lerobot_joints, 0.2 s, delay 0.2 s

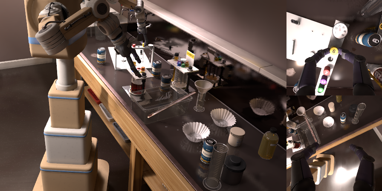R joints 100 80 -69 117 -84 3 -139, 415 -420 486, 54 17 -82, 3 -98 -18, 84, tips 0 -51 146, 0 50 146. L joints 82 48 -125 39 -47 20 -143, 458 607 202, 18 11 -98, 54 -84 1, 16, tips 0 16 145, 0 -16 146. Torso joints 749. Base. Camera 395 -1637 1059, 3 86 -50, 100 0 7
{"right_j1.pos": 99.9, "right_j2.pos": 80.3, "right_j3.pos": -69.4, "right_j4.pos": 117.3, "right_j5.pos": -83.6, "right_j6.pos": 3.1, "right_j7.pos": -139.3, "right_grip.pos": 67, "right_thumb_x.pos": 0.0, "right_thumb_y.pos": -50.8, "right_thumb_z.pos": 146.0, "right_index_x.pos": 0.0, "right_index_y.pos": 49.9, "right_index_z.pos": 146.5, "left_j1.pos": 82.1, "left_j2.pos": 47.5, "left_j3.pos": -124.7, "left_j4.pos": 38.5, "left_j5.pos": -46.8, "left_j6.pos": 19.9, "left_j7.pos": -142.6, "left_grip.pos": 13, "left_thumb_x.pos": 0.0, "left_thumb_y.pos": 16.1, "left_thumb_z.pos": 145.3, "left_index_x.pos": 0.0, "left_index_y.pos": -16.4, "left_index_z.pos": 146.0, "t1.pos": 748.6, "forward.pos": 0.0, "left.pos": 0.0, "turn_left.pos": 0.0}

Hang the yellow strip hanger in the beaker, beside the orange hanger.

{"right_j1.pos": 99.9, "right_j2.pos": 80.3, "right_j3.pos": -69.4, "right_j4.pos": 117.3, "right_j5.pos": -83.6, "right_j6.pos": 3.1, "right_j7.pos": -139.3, "right_grip.pos": 67, "right_thumb_x.pos": 0.0, "right_thumb_y.pos": -50.8, "right_thumb_z.pos": 146.0, "right_index_x.pos": 0.0, "right_index_y.pos": 50.1, "right_index_z.pos": 146.5, "left_j1.pos": 95.7, "left_j2.pos": 52.9, "left_j3.pos": -125.0, "left_j4.pos": 49.0, "left_j5.pos": -57.3, "left_j6.pos": 15.8, "left_j7.pos": -144.6, "left_grip.pos": 1, "left_thumb_x.pos": 0.0, "left_thumb_y.pos": 0.6, "left_thumb_z.pos": 138.2, "left_index_x.pos": 0.0, "left_index_y.pos": 8.5, "left_index_z.pos": 135.0, "t1.pos": 748.6, "forward.pos": -0.1, "left.pos": 0.0, "turn_left.pos": 0.0}
